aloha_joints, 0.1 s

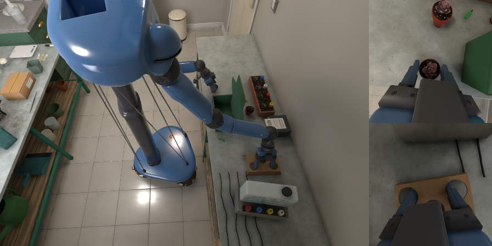R joints 23 27 49 -31 -75 91, 511 -516 35, -14 -48 -86, -96 27 0, 75. L joints -13 -12 103 2 -61 -2, 462 121 59, 48 -14 -87, -26 -96 0, 56. Torso joints 801. Base. Camera 7 -760 1161, 12 51 -85, 95 -30 -4
[-0.229, -0.203, 1.799, 0.027, -1.072, -0.043, 0.60, 0.394, 0.479, 0.854, -0.543, -1.306, 1.585, 0.79, 0.801, 0.000, 0.000, 0.000]

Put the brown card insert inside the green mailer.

[-0.231, -0.198, 1.785, 0.026, -1.064, -0.041, 0.52, 0.397, 0.486, 0.834, -0.545, -1.294, 1.588, 0.64, 0.801, 0.000, 0.000, 0.000]
